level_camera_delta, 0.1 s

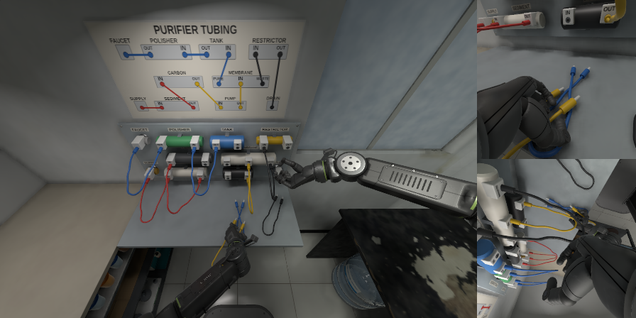R 121 381 357, -90 -12 43, -22 96 -18, 14, tips 14 21 91, 14 59 92, 6 36 63, -8 34 55, -18 33 50. L 8 732 295, 40 82 41, 70 2 -72, 14, tips 14 -20 90, 14 -59 91, 5 -36 62, -8 -34 55, -18 -33 50. Base. Head 0 44. Camera 745, 0 69 72, 100 0 0

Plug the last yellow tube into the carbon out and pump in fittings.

R500500500t500500500i500501500m500500500r500500500l500500500 L502508502500500500501t500500500i500499500m500500500l500500500 B500500500 E500500
